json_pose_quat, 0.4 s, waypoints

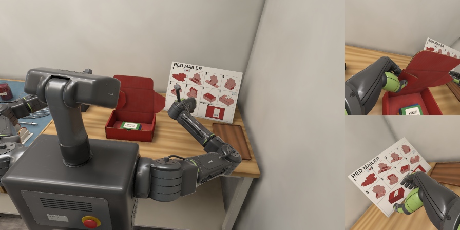R 659 -265 980, 84 34 -42, 37 -93 0, 60, tips 15 9 124, 21 84 125, 4 84 125, -13 85 122, -27 87 109. L 630 77 996, 7 -86 -51, -100 -8 -1, 1, tips 14 -37 124, 17 -52 124, 5 -53 124, -12 -55 121, -27 -51 109. Base. Camera -355 -233 1587, 82 1 -57, 7 -100 7
{"right": {"position": [0.659, -0.265, 0.980], "rotation": [0.102, -0.828, -0.161, -0.527], "gripper": 0.060, "thumb": [0.015, 0.009, 0.124], "index": [0.021, 0.084, 0.125], "middle": [0.004, 0.084, 0.125], "ring": [-0.013, 0.085, 0.122], "little": [-0.027, 0.087, 0.109]}, "left": {"position": [0.630, 0.077, 0.996], "rotation": [0.333, 0.637, -0.590, 0.366], "gripper": 0.001, "thumb": [0.014, -0.037, 0.124], "index": [0.017, -0.052, 0.124], "middle": [0.005, -0.053, 0.124], "ring": [-0.012, -0.055, 0.121], "little": [-0.027, -0.051, 0.109]}, "base": [0.000, 0.000, 0.000]}

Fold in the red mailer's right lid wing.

{"right": {"position": [0.660, -0.264, 0.980], "little": [-0.027, 0.086, 0.109]}, "left": {"position": [0.630, 0.078, 0.995], "rotation": [0.334, 0.638, -0.589, 0.365], "gripper": 0.000, "thumb": [0.018, -0.061, 0.113], "index": [0.020, -0.037, 0.117], "middle": [0.005, -0.045, 0.120], "ring": [-0.012, -0.053, 0.120]}}
